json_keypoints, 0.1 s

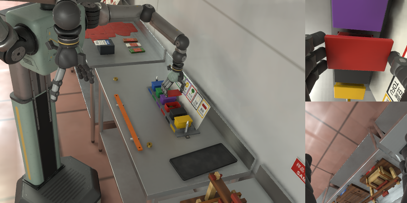R 455 -309 549, 0 0 -100, 0 100 0, 126, tips 0 -75 145, 23 74 147, 0 74 147, -23 74 147. L 500 470 132, 0 0 -100, 62 78 0, 85, tips 0 55 145, 23 -48 147, 0 -48 146, -23 -48 146. Base. Camera 1033 -917 1101, -35 74 -58, 86 49 11
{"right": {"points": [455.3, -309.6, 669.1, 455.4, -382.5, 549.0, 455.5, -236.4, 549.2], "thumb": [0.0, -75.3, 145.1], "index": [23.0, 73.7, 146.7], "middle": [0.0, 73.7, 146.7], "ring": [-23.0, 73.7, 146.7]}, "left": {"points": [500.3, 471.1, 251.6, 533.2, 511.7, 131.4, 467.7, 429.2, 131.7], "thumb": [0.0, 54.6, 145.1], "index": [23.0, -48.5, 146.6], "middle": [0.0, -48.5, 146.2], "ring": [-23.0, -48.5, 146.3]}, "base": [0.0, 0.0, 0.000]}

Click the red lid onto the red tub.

{"right": {"points": [455.6, -310.0, 668.9, 455.5, -382.8, 548.8, 455.6, -236.7, 549.1], "index": [23.0, 73.6, 146.8], "middle": [0.0, 73.6, 146.8], "ring": [-23.0, 73.6, 146.8]}, "left": {"points": [517.9, 451.7, 236.4, 546.9, 485.7, 116.2, 488.8, 416.4, 116.6], "thumb": [0.0, 42.5, 145.2], "index": [23.0, -41.7, 146.5], "middle": [0.0, -41.8, 146.2], "ring": [-23.0, -40.8, 146.3]}}
